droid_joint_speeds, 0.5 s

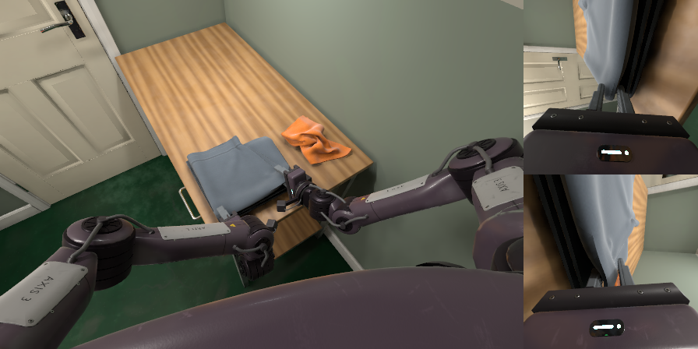R joints 53 45 -122 84 42 -24 -12, 547 -187 876, 86 28 -43, 41 13 90, 25. L joints 49 -2 -113 70 -69 -96 103, 449 14 875, 86 28 -43, -41 -13 -90, 23. Torso joints 877. Base. Head -14 57. Camera 123 -19 1575, 52 -13 -84, -25 -97 0

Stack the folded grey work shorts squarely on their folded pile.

[-0.02, 0.08, -0.03, 0.11, 0.08, 0.00, -0.08, 0.77, -0.08, 0.02, 0.08, 0.03, -0.01, -0.11, -0.03, 0.78, 0.000, 0.000, 0.000, 0.000, 0.00, 0.00]
